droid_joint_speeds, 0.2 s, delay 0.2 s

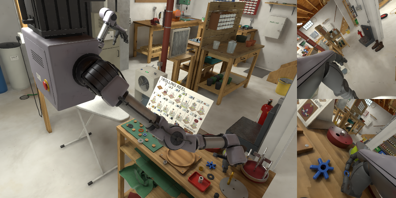R joints 33 35 41 61 -57 -58, 546 -563 -6, 0 0 -100, 94 34 1, 7, tips 15 31 108, 22 61 109, 5 45 63, -12 42 56, -28 39 51. L joints 53 27 97 28 -112 3, 592 425 415, 0 0 -100, -100 0 0, 96, tips 15 12 123, 26 -105 124, 5 -106 125, -16 -106 122, -40 -102 103. Torso joints 803. Base. Camera -272 -761 805, 62 60 -51, 73 -68 7

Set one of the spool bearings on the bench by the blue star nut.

[0.00, 0.00, -0.01, 0.00, 0.00, 0.00, 0.92, 0.000, -0.005, 0.003, 0.000, 0.007, 0.002, 0.000, 0.000, 0.000, 0.000, 0.000, 0.000, 0.000, 0.000, 0.000, 0.00, 0.00, 0.00, 0.00, 0.00, 0.00, 0.00, 0.000, 0.000, 0.000, 0.000, 0.000, 0.000, 0.000, 0.000, 0.000, 0.000, 0.000, 0.000, 0.000, 0.000, 0.000, 0.000, 0.000, 0.000, 0.00]
